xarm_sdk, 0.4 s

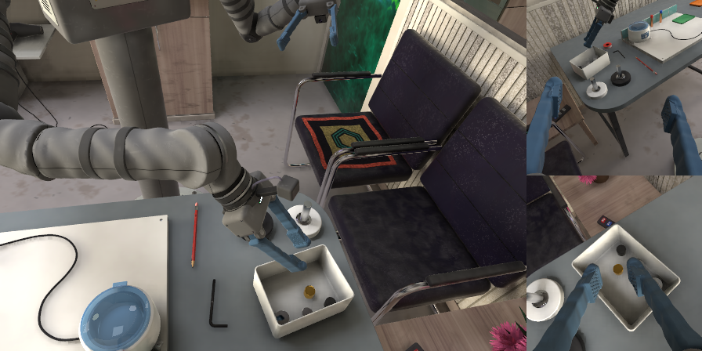R 736 -43 889, 55 39 -74, 58 -81 1, 33. L 378 312 1042, 50 -79 -36, -86 -39 -34, 124. Camera 890 -308 1390, -48 49 -73, 65 76 8
right.set_servo_cartesian([736.5, -43.2, 889.2, 179.3, -42.4, 36.0])
right.set_gripper_position(223)
left.set_servo_cartesian([378.2, 311.7, 1042.3, -136.8, -60.3, -104.7])
left.set_gripper_position(850)

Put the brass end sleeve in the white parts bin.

right.set_servo_cartesian([723.5, -52.6, 916.2, 179.9, -49.2, 35.7])
left.set_servo_cartesian([378.4, 311.8, 1042.2, -137.0, -60.3, -104.5])
